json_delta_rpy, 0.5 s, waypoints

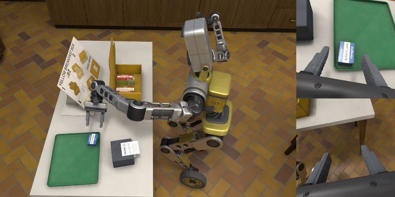R 193 -455 175, 70 25 -67, 34 -94 0, 60. L 531 391 109, -11 71 -69, 99 15 -1, 64. Base. Camera 45 1075 1287, 17 -62 -77, -96 -29 2

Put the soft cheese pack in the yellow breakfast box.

{"right": {"position": {"x": -0.2, "y": -0.1, "z": -0.2}}, "left": {"position": {"x": 10.5, "y": 7.8, "z": -1.7}, "rotation": {"roll": 4.0, "pitch": -0.1, "yaw": 4.8}}}
